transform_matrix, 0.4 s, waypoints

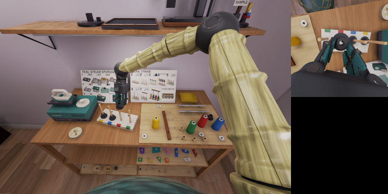R 679 210 203, -23 10 -97, 41 91 -1, 33. Base. Camera 134 6 743, 75 5 -66, 6 -100 0
matrix: -0.881 0.414 -0.229 0.679 0.402 0.910 0.098 0.210 0.249 -0.006 -0.969 0.203; gripper: 0.033
base: 0.000 0.000 0.000

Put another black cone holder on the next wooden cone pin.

matrix: -0.881 0.415 -0.227 0.679 0.403 0.910 0.100 0.219 0.248 -0.004 -0.969 0.119; gripper: 0.021
